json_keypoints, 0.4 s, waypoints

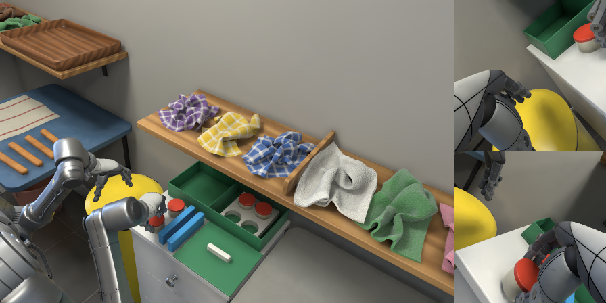R 499 -107 789, 25 1 -97, 86 45 22, 50, tips 13 17 134, 26 82 135, 7 83 135, -11 45 62. L 478 90 788, 0 0 -100, -100 0 0, 104, tips 9 10 133, 25 -112 135, 6 -113 135, -11 -113 131. Base. Camera 57 -743 1637, 62 51 -60, 68 -73 7
{"right": {"points": [469.3, -108.0, 905.6, 468.8, -122.6, 781.5, 529.0, -91.1, 797.1], "thumb": [13.0, 16.6, 133.9], "index": [26.0, 81.8, 135.2], "middle": [6.9, 83.1, 135.0], "ring": [-10.7, 44.7, 61.6]}, "left": {"points": [478.2, 90.0, 908.0, 416.1, 90.3, 788.1, 539.8, 90.3, 787.8], "thumb": [8.8, 10.0, 133.1], "index": [24.9, -112.4, 134.9], "middle": [6.5, -112.6, 135.3], "ring": [-11.4, -113.3, 131.3]}, "base": [0.0, 0.0, 0.000]}

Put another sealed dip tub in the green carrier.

{"right": {"points": [476.1, -127.4, 961.4, 486.0, -139.0, 839.2, 532.1, -112.1, 852.8], "thumb": [13.1, 29.1, 132.6], "index": [25.4, 76.6, 134.5], "middle": [6.7, 77.2, 134.3], "ring": [-10.6, 46.1, 60.6]}, "left": {"points": [478.2, 89.9, 908.0, 416.2, 90.2, 788.0, 539.9, 90.2, 787.9]}}
